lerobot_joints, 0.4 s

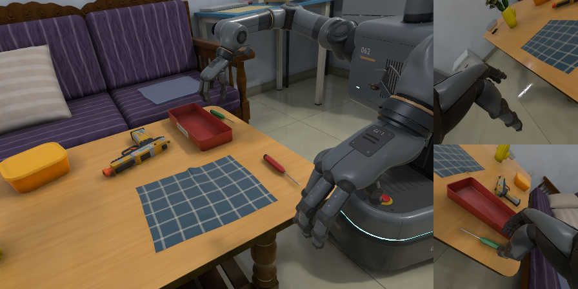R joints 55 99 -49 109 -87 53 -165, 542 -277 519, 1 0 -100, 97 24 1, 33, tips 17 23 124, 26 72 125, 6 72 124, -13 40 67. L joints 24 129 -22 129 98 -41 42, 510 377 567, 0 0 -100, -100 -6 0, 96, tips 17 13 122, 29 -106 123, 6 -107 125, -18 -107 121. Torso joints 103. Base. Camera 720 625 862, -15 -85 -50, -96 24 -11
{"right_j1.pos": 54.5, "right_j2.pos": 98.9, "right_j3.pos": -48.9, "right_j4.pos": 108.8, "right_j5.pos": -86.7, "right_j6.pos": 53.1, "right_j7.pos": -164.8, "right_grip.pos": 34, "right_thumb_x.pos": 17.0, "right_thumb_y.pos": 23.0, "right_thumb_z.pos": 123.7, "right_index_x.pos": 25.8, "right_index_y.pos": 72.1, "right_index_z.pos": 124.5, "right_middle_x.pos": 5.6, "right_middle_y.pos": 72.0, "right_middle_z.pos": 124.4, "right_ring_x.pos": -13.1, "right_ring_y.pos": 40.3, "right_ring_z.pos": 66.9, "left_j1.pos": 23.7, "left_j2.pos": 129.4, "left_j3.pos": -22.4, "left_j4.pos": 128.6, "left_j5.pos": 98.2, "left_j6.pos": -41.4, "left_j7.pos": 42.4, "left_grip.pos": 100, "left_thumb_x.pos": 17.0, "left_thumb_y.pos": 13.2, "left_thumb_z.pos": 121.8, "left_index_x.pos": 29.1, "left_index_y.pos": -106.0, "left_index_z.pos": 123.5, "left_middle_x.pos": 5.6, "left_middle_y.pos": -106.7, "left_middle_z.pos": 124.9, "left_ring_x.pos": -18.0, "left_ring_y.pos": -107.0, "left_ring_z.pos": 121.0, "t1.pos": 103.4, "forward.pos": 0.0, "left.pos": 0.0, "turn_left.pos": 0.0}

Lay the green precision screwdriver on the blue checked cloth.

{"right_j1.pos": 45.2, "right_j2.pos": 96.5, "right_j3.pos": -39.1, "right_j4.pos": 107.7, "right_j5.pos": -84.9, "right_j6.pos": 54.0, "right_j7.pos": -171.8, "right_grip.pos": 29, "right_thumb_x.pos": 16.9, "right_thumb_y.pos": 22.2, "right_thumb_z.pos": 123.6, "right_index_x.pos": 25.9, "right_index_y.pos": 70.9, "right_index_z.pos": 125.1, "right_middle_x.pos": 5.6, "right_middle_y.pos": 71.1, "right_middle_z.pos": 124.4, "right_ring_x.pos": -13.1, "right_ring_y.pos": 40.3, "right_ring_z.pos": 66.1, "left_j1.pos": 23.5, "left_j2.pos": 129.3, "left_j3.pos": -22.3, "left_j4.pos": 128.7, "left_j5.pos": 98.0, "left_j6.pos": -41.4, "left_j7.pos": 42.5, "left_grip.pos": 100, "left_thumb_x.pos": 16.8, "left_thumb_y.pos": 12.6, "left_thumb_z.pos": 122.0, "left_index_x.pos": 29.1, "left_index_y.pos": -105.9, "left_index_z.pos": 123.5, "left_middle_x.pos": 5.6, "left_middle_y.pos": -106.2, "left_middle_z.pos": 125.1, "left_ring_x.pos": -18.0, "left_ring_y.pos": -107.0, "left_ring_z.pos": 121.0, "t1.pos": 104.0, "forward.pos": 0.0, "left.pos": 0.0, "turn_left.pos": 0.0}
